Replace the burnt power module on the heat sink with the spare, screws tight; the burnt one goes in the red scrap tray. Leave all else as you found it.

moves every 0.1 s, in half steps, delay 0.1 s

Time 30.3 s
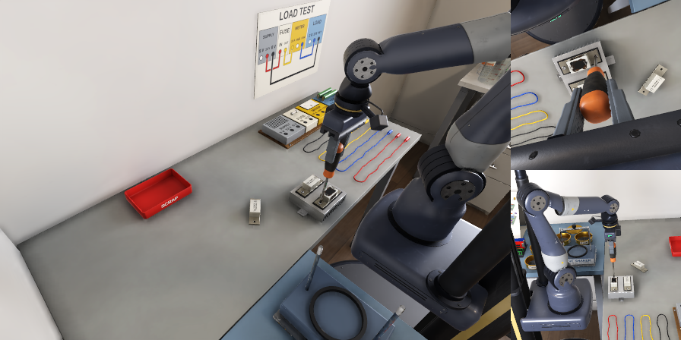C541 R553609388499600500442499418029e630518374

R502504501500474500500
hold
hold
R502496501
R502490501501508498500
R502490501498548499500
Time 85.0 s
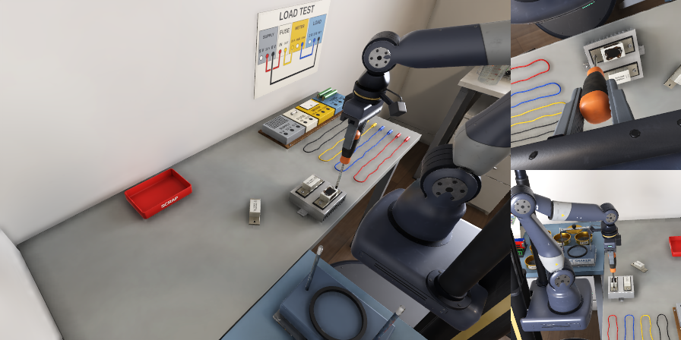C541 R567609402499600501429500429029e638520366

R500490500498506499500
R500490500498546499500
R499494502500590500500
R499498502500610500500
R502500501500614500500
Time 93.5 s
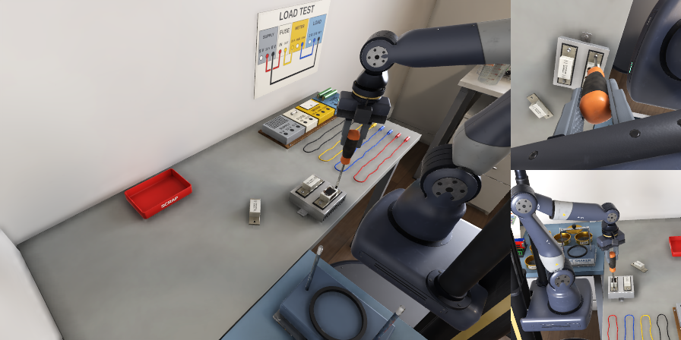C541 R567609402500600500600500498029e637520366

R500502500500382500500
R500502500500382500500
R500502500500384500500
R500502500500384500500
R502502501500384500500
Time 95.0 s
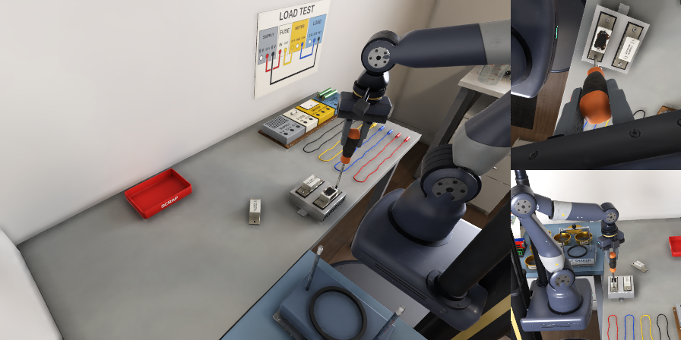C541 R567609402500600501400500495029e638520366

R500502500500384500500
R502502501500392500500
R502502501500430500500
hold
hold
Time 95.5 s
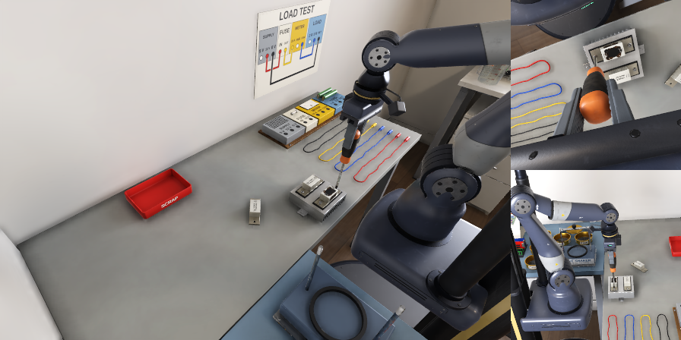C541 R567609402499600501429500429029e638520366

hold
R500496500
R500490500498506499500
R500490500497546501500
R501494503499590502500
R501498503500610500500
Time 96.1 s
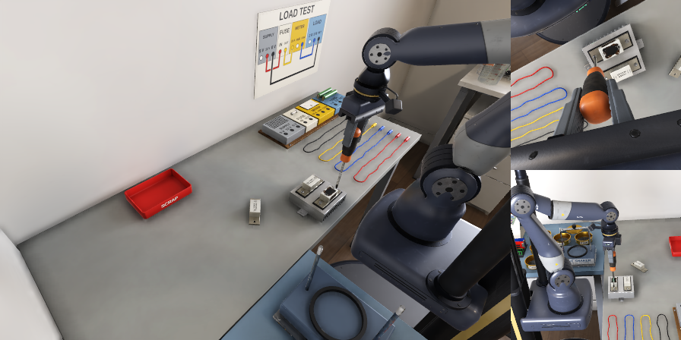C541 R567607402499600500410499457029e639520366

R502500501498614499500
R500500500498614499500
R500500500500614500500
R500500500500614500500
R502498501498614499500
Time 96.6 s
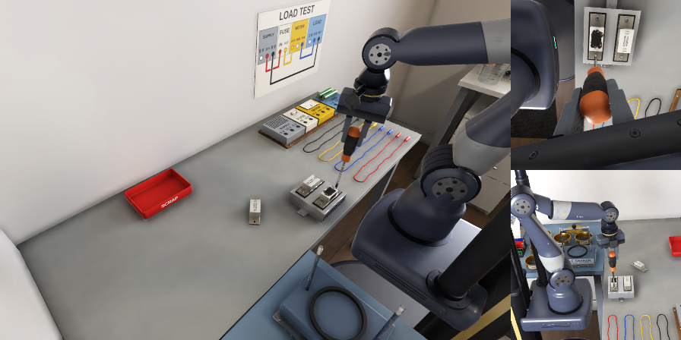C541 R567607402500600501419499559029e638520366

R502498501498614499500
R500500500500614500500
R500500500500614500500
R500500500499612502500
R500500500499616502500
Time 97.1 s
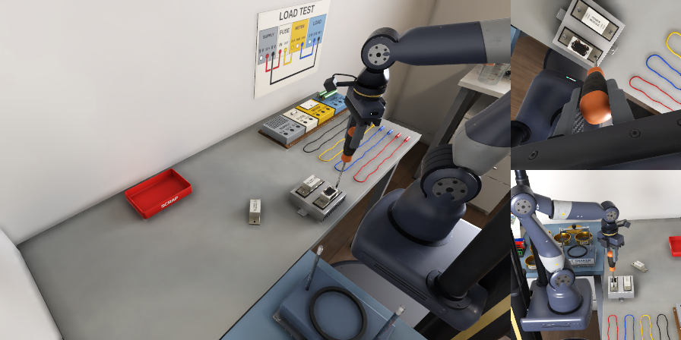C541 R567607402500600501511499599029e638520366

R502498501498616499500
R502498501498616499500
R500500500500614500500
R500500500499614502500
R499500502499614502500
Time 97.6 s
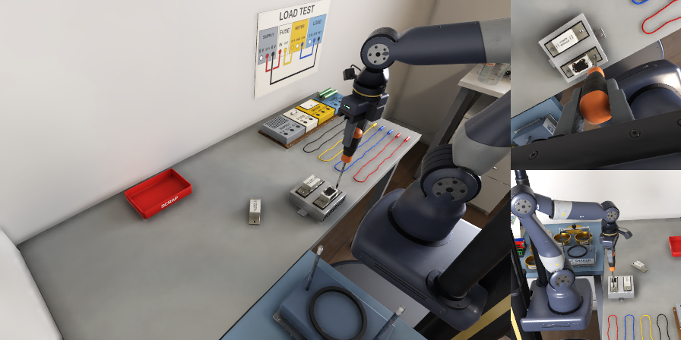C541 R567607401500600500593500536029e638520366

R499498502500614500500
R500498500498612499500
R502500501499612502500
R501502503500606500500
R501506503500568500500
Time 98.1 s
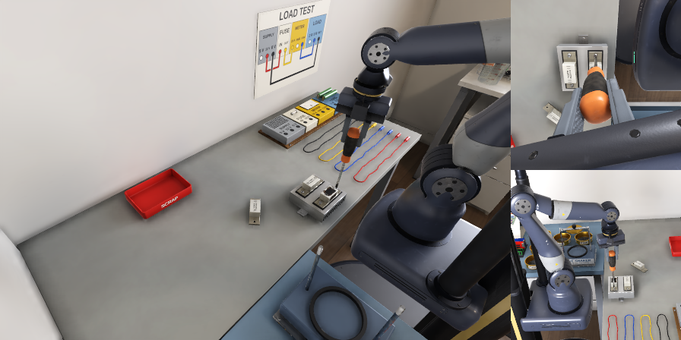C541 R567607402500600500578500438029e638520366

R500512500500518500500
R500510500500458500500
R500502500500412500500
R500504500500390500500
R502504501500388500500
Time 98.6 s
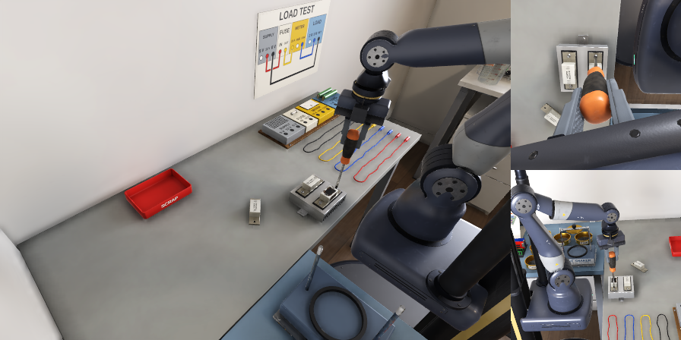C541 R567609402500600500597500476029e637520366

R502504501500386500500
R500504500500386500500
R500504500500388500500
R500504500500384500500
R500504500500386500500
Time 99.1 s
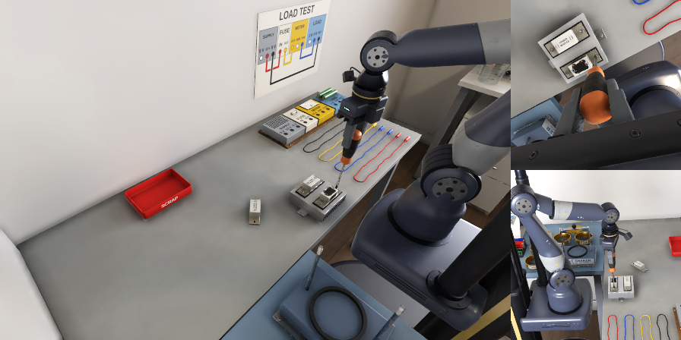C541 R567608402501600500569499572029e637520366

R500504500500386500500
R500504500500384500500
R500504500500388500500
R502504501500386500500
R502504501500386500500
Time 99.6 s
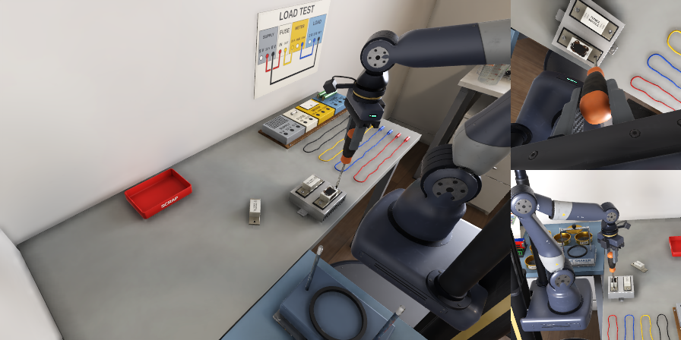C541 R567608402500600501472499596029e638520366

R500504500500388500500
R500504500500388500500
R500504500500384500500
R500504500500386500500
R500504500500386500500
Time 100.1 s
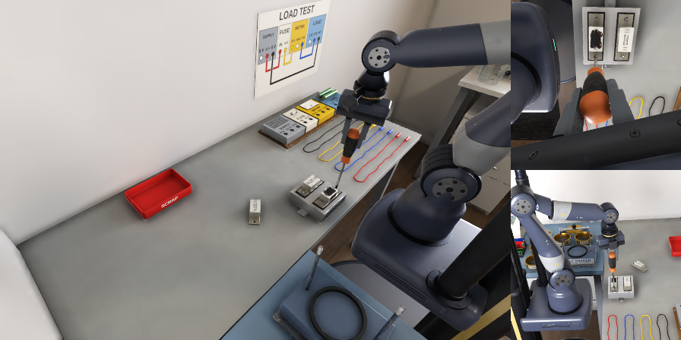C541 R567608402500600501403499523029e638520366

R500504500500388500500
R500504500500388500500
R500504500500394500500
R500504500500432500500
R500504500500474500500
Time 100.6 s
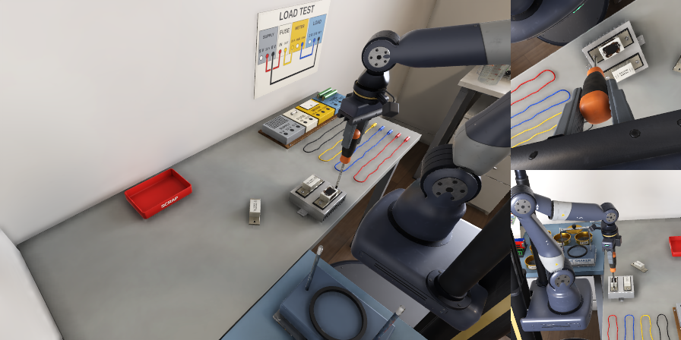C541 R567608402499600501421500439029e638520366

hold
hold
R499482502
R496458507499504502500
R480440521504520505500
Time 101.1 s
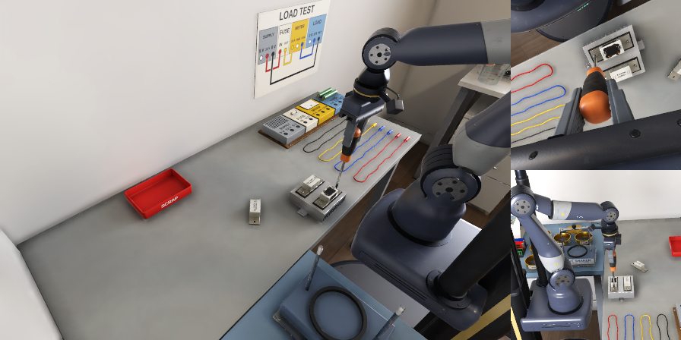C541 R567604402499600500422499438029e639520365

R464442535509540505500
R450464548512554506500
R442486560517564507500
R438498562518568505500
R441500562519568503500
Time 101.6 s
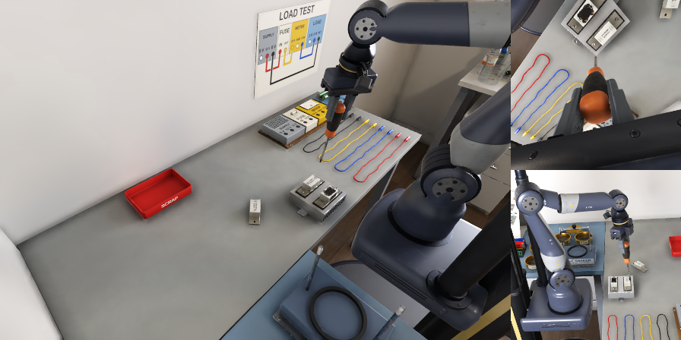C541 R553596415498599515401500484029e628518371

R443498563518568500500
R444498561519568499500
R444504559518568496500
R445514557518568496500
R453534552515562492500
